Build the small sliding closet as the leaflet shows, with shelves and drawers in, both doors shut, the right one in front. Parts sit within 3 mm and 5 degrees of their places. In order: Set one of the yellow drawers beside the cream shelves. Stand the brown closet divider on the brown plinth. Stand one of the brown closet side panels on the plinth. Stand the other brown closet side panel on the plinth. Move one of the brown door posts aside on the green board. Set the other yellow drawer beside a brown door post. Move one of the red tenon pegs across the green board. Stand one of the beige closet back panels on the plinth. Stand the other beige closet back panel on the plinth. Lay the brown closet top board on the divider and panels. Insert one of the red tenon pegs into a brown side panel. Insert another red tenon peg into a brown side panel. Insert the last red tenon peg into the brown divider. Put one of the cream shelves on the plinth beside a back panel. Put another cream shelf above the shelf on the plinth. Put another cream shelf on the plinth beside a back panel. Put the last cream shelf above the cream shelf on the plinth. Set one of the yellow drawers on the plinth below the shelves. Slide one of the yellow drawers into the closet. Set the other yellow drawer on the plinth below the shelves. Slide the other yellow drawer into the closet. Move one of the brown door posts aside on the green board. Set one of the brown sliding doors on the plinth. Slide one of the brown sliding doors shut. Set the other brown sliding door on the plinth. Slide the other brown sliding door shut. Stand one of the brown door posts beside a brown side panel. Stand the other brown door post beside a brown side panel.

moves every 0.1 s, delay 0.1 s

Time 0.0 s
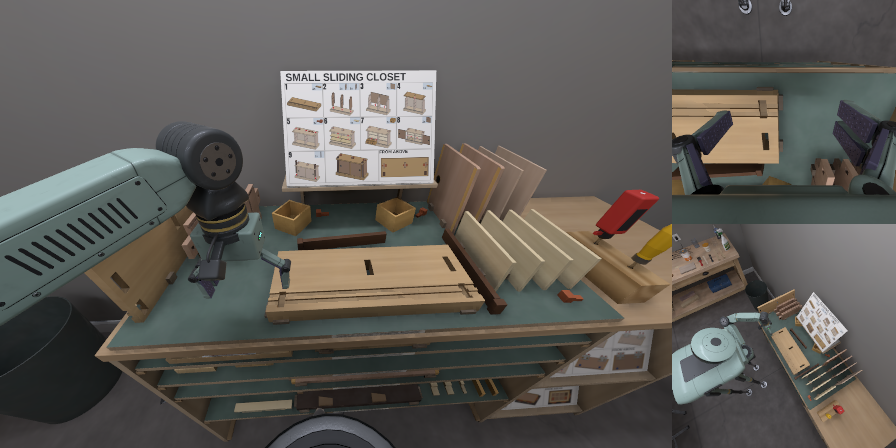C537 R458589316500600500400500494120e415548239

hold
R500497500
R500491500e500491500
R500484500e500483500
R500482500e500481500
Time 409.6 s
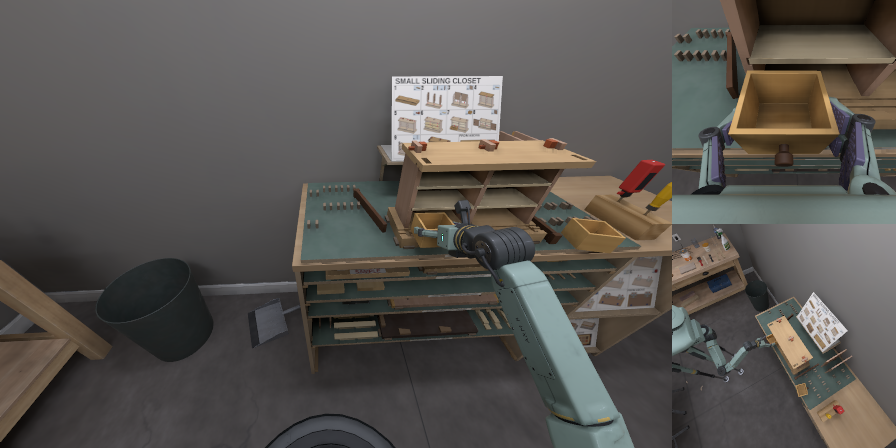C537 R569607380495550586600500506092e580619247

R501503505500500499500
R500501503
hold
hold
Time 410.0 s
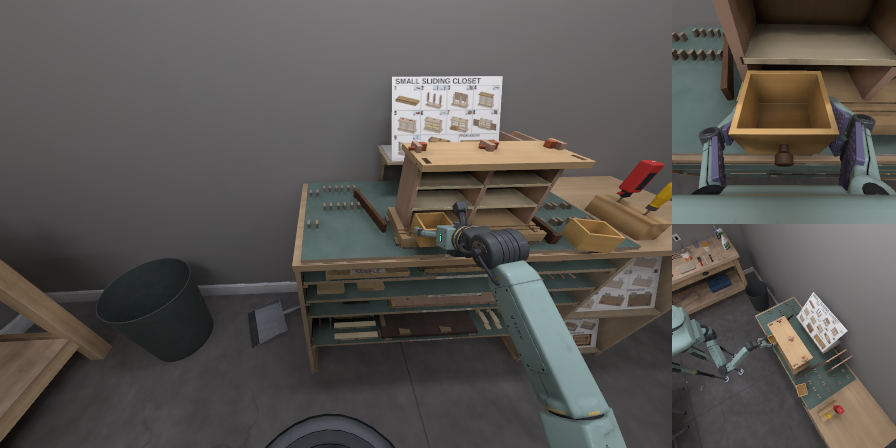C537 R569607381495551586600499506092e580619248

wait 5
R500500501
R499500503501500500500
R499500505
R499500506
R500500506
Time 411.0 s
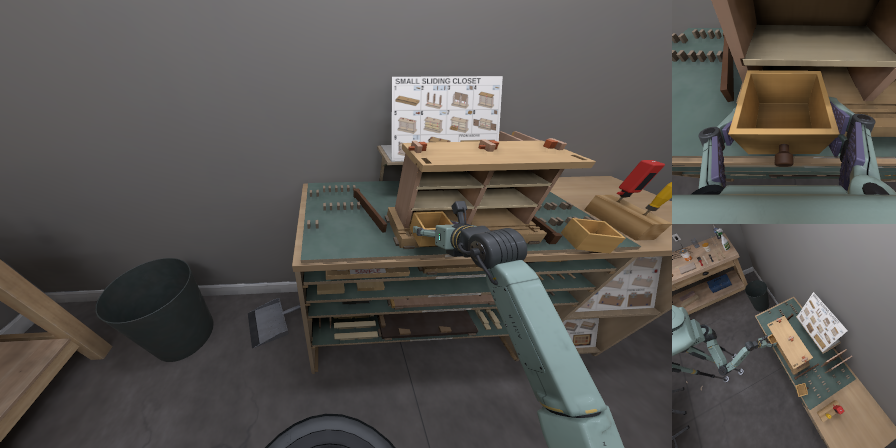C537 R569607383495550587600499506092e580619250

R500500506
R500500505
R500500505
R499500506
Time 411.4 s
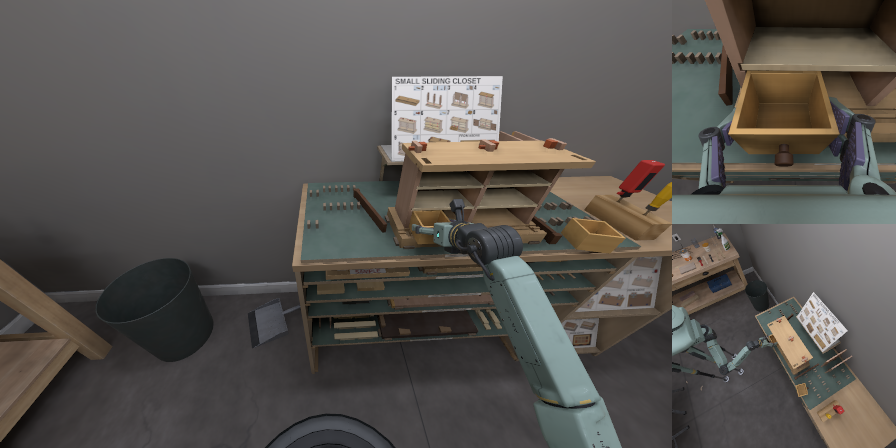C537 R569607385495550587600499506092e580618252

R499500506
R500500506
R500500505
R500500505
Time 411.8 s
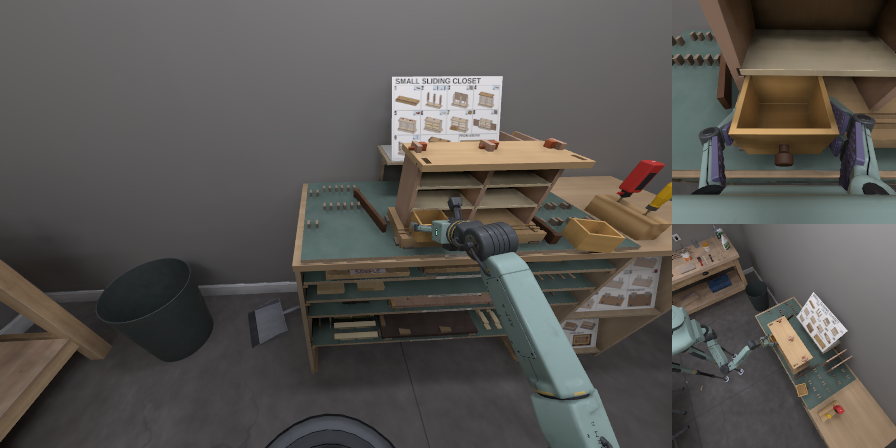C537 R569607387495550587600499506092e581618254

R499500506
R499500505
R500500503
R501500502
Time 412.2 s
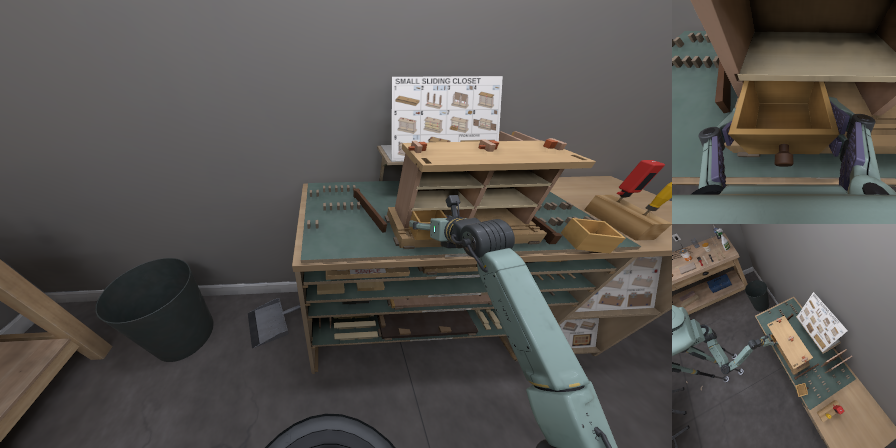C537 R569608389495550587600499506092e581617256

R500500501
hold
hold
hold
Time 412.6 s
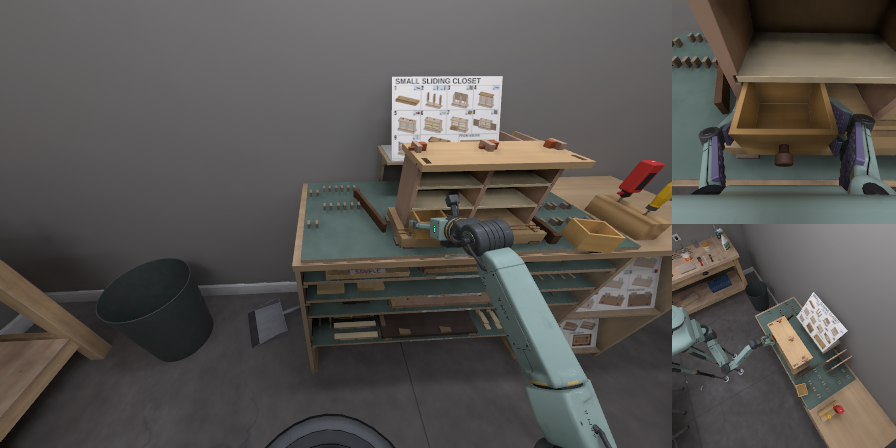C537 R569608390495550587600499506092e581617256

R500500500500500501515
hold
hold
hold
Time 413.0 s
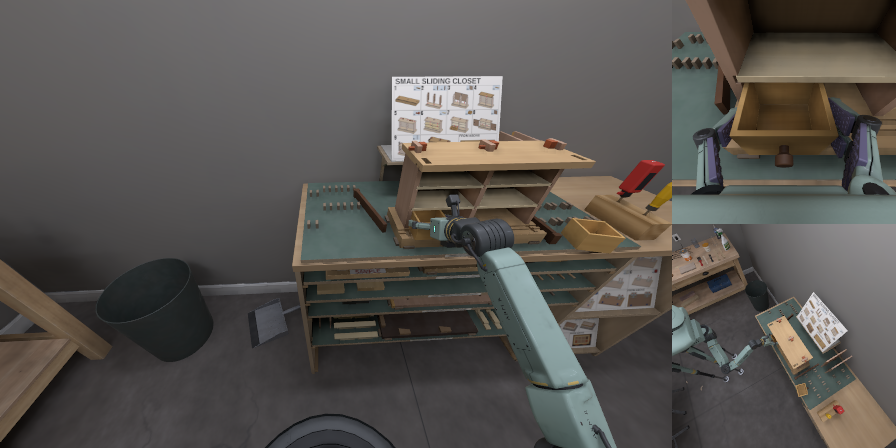C537 R569608390495550587600500506108e580617256

hold
hold
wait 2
R500500494
R501499487
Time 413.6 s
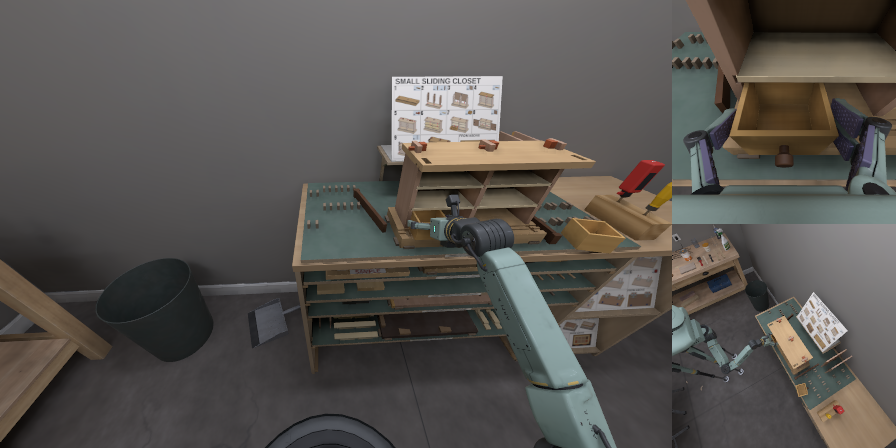C537 R569608388495550587600500506108e580618255

R502498477501501500500
R502499471502500500460
R502500473505500500460
R501501480509500500460
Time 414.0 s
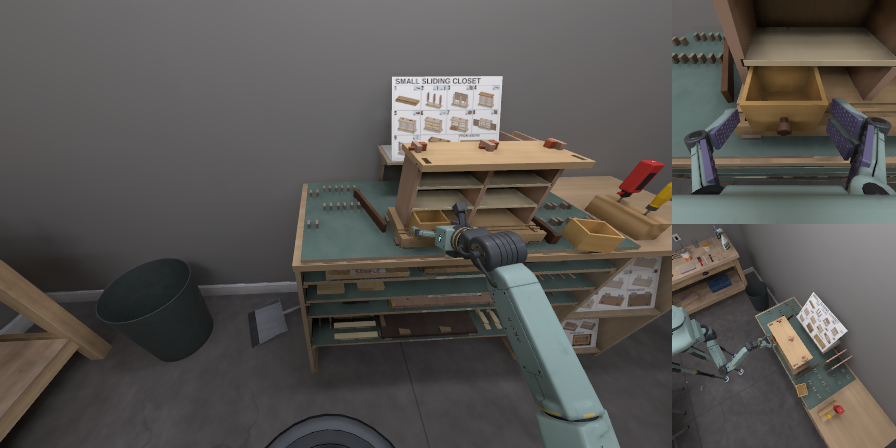C537 R569607378496545589600500505099e579623245

R500502488512500501460
R500503493514499501461
R501503495515499501500
R500503495516500501500
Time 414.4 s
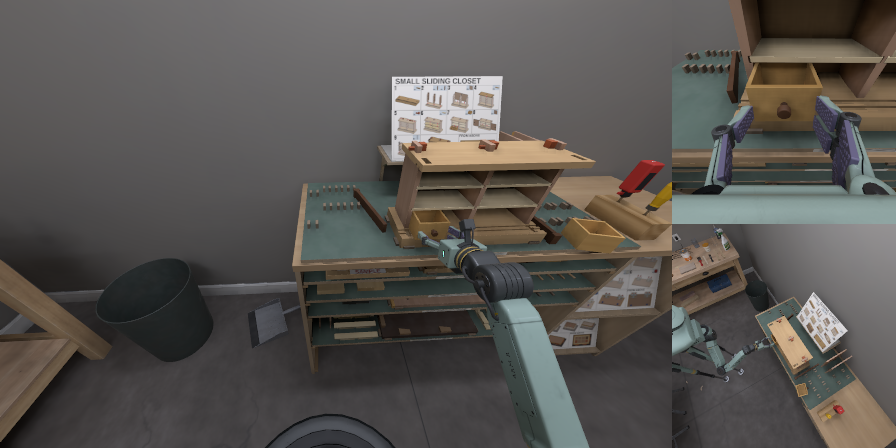C537 R570608374495528596600500506068e570637238

R500503495516500501500
R500502495515500501500
R501502498514500501500
R500502502511500501500
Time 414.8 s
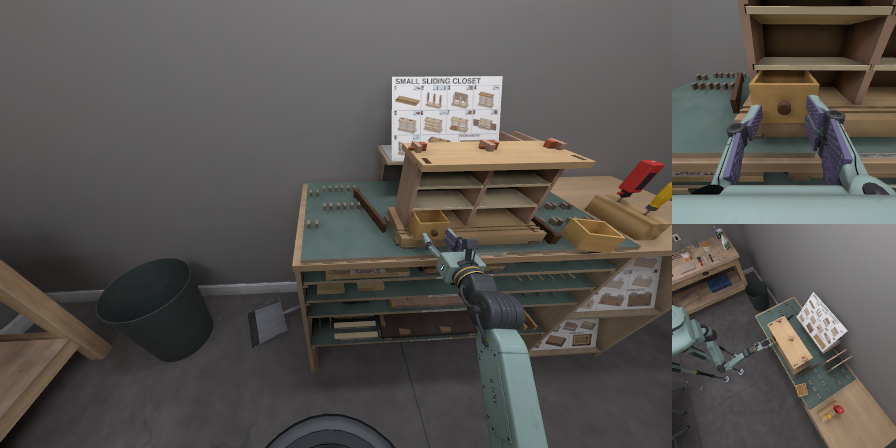C537 R570609373495506600600500505056e559649234

R499501511507500500500
R499500520503500500500
R498501527
R499501530
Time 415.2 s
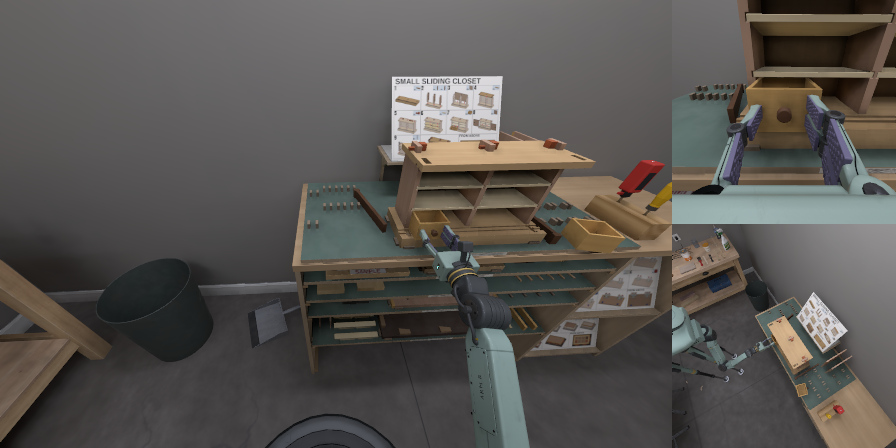C537 R569609382494500600600500506056e559651240

R498500531e511492525
R499499530
R498500526
R499500521
